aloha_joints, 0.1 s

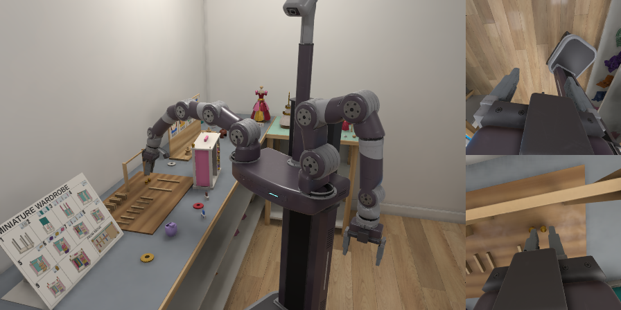R joints 75 68 13 51 9 35 -28, 228 -754 68, 15 -21 -97, -82 -58 0, 23. L joints 95 -15 73 113 0 9 -76, 44 374 107, 0 0 -100, 33 -94 0, 94. Torso joints 764. Base. Camera 989 863 867, -59 -71 -38, -77 64 -1
[1.659, -0.254, 1.282, 1.968, 0.007, 0.152, -1.326, 1.00, 1.316, 1.181, 0.231, 0.884, 0.160, 0.608, -0.482, 0.25, 0.764, 0.000, 0.000, 0.000]

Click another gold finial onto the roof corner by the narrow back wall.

[1.659, -0.254, 1.282, 1.967, 0.007, 0.152, -1.325, 1.00, 1.318, 1.237, 0.225, 0.842, 0.176, 0.590, -0.506, 0.25, 0.764, 0.000, 0.000, 0.000]
